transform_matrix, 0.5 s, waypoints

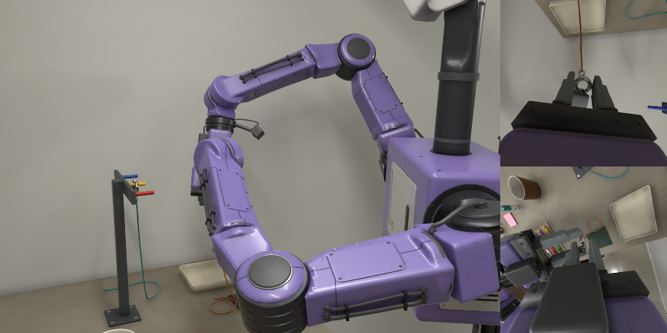R 507 -173 281, 7 31 -95, 19 -94 -30, 21. L 507 -151 257, 20 -78 -60, 98 18 9, 34. Base. Camera 330 872 566, 9 -97 -22, -100 -9 1
right matrix: 0.980 0.186 0.072 0.507 0.155 -0.937 0.315 -0.173 0.126 -0.297 -0.947 0.281; gripper: 0.021
left matrix: -0.039 0.980 0.195 0.507 0.604 0.179 -0.777 -0.151 -0.796 0.087 -0.598 0.257; gripper: 0.034
base: 0.000 0.000 0.000

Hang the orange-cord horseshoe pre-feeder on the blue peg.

right matrix: 0.980 0.187 0.074 0.507 0.155 -0.936 0.315 -0.171 0.128 -0.297 -0.946 0.277; gripper: 0.000
left matrix: -0.039 0.980 0.195 0.507 0.603 0.179 -0.777 -0.151 -0.796 0.087 -0.598 0.257; gripper: 0.024
